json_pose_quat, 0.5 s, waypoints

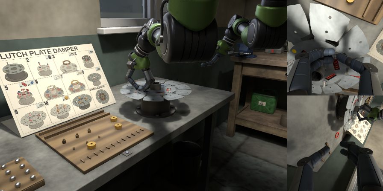R 430 -447 158, 50 70 -52, -2 61 79, 26, tips 0 -23 146, 12 21 147, -12 21 147. L 496 -54 87, 0 0 -100, 98 21 0, 4, tips 0 12 130, 12 -9 131, -12 -10 131. Base. Camera -85 558 347, 64 -70 -32, -74 -67 -1
{"right": {"position": [0.430, -0.447, 0.158], "rotation": [0.235, 0.105, 0.865, 0.430], "gripper": 0.026, "thumb": [0.000, -0.023, 0.146], "index": [0.012, 0.021, 0.147], "middle": [-0.012, 0.021, 0.147]}, "left": {"position": [0.496, -0.054, 0.087], "rotation": [0.002, -0.627, -0.779, 0.001], "gripper": 0.004, "thumb": [0.000, 0.012, 0.130], "index": [0.012, -0.009, 0.131], "middle": [-0.012, -0.010, 0.131]}, "base": [0.000, 0.000, 0.000]}

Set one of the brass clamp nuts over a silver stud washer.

{"right": {"rotation": [0.234, 0.103, 0.865, 0.431], "gripper": 0.025, "middle": [-0.012, 0.020, 0.146]}, "left": {"gripper": 0.024, "thumb": [0.000, 0.021, 0.129], "index": [0.012, -0.021, 0.131], "middle": [-0.012, -0.020, 0.131]}, "base": [0.000, -0.001, 0.000]}
